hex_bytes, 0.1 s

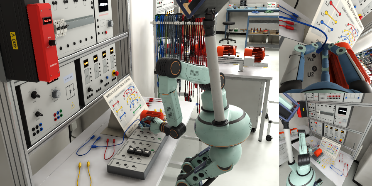R -5 776 1518, -75 14 65, 63 -17 76, 4, tips 0 -20 146, 5 0 146, -5 2 147. Base. Camera 881, -1 36 93, 100 3 0

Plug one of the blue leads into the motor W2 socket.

7FA7FE8037FB7F9804E2F800800800800800800800800800800800800
